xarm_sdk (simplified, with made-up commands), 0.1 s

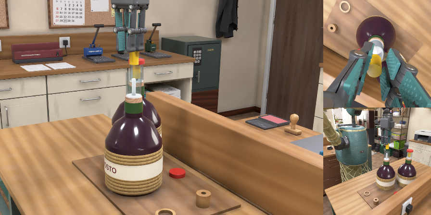R 712 -101 392, -1 -1 -100, -31 95 0, 22. Camera 246 -979 516, 52 81 -28, 85 -53 2
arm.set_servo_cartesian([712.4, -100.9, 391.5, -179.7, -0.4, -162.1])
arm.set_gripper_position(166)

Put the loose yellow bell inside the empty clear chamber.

arm.set_servo_cartesian([712.0, -101.4, 388.5, -179.6, -0.1, -162.2])
arm.set_gripper_position(154)
